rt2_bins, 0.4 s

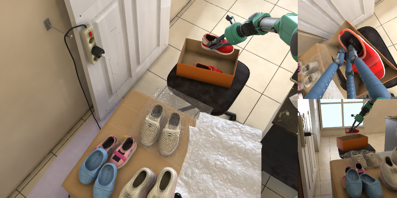R 769 -696 176, 61 15 -78, 24 -97 0, 14. Camera 378 392 1479, 31 -41 -86, -81 -58 -1

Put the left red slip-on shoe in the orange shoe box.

0 137 131 77 127 128 129 239
